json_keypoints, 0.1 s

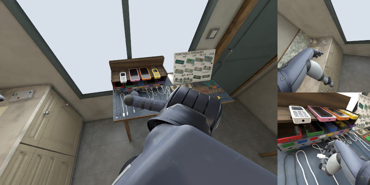R 455 -413 36, 43 -3 -90, 0 -100 3, 4, tips 18 33 106, 22 59 109, 6 45 62, -10 43 56, -22 42 51. L 608 60 454, 0 0 -100, -100 0 0, 96, tips 15 12 123, 21 -106 124, 4 -106 125, -13 -107 122, -28 -104 102. Base. Head -53 50. Camera 97 -61 690, 39 -51 -76, -79 -61 0
{"right": {"points": [402.8, -410.0, 144.3, 454.6, -401.5, 35.7, 454.7, -425.2, 36.5], "thumb": [18.2, 33.1, 106.4], "index": [21.8, 58.8, 108.8], "middle": [6.4, 45.1, 62.2], "ring": [-9.8, 43.5, 56.2], "little": [-22.1, 41.6, 50.8]}, "left": {"points": [607.7, 60.0, 574.3, 549.6, 60.0, 454.3, 665.6, 60.1, 454.3], "thumb": [15.1, 12.0, 123.1], "index": [21.1, -105.6, 124.2], "middle": [4.0, -106.2, 125.3], "ring": [-12.6, -106.9, 121.5], "little": [-28.1, -104.4, 102.2]}, "base": [0.0, 0.0, 0.000], "head": [-0.917, 0.868]}

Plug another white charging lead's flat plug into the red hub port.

{"right": {"points": [416.4, -404.5, 139.7, 467.5, -412.6, 30.9, 462.1, -432.4, 31.8], "thumb": [18.9, 45.3, 100.0], "index": [20.5, 46.7, 101.4], "middle": [6.4, 45.1, 62.5], "ring": [-9.9, 43.6, 56.1], "little": [-21.8, 41.6, 50.7]}, "left": {"points": [608.1, 59.9, 573.9, 550.1, 59.9, 453.9, 666.1, 59.9, 453.9]}, "base": [0.2, -0.1, 0.000]}
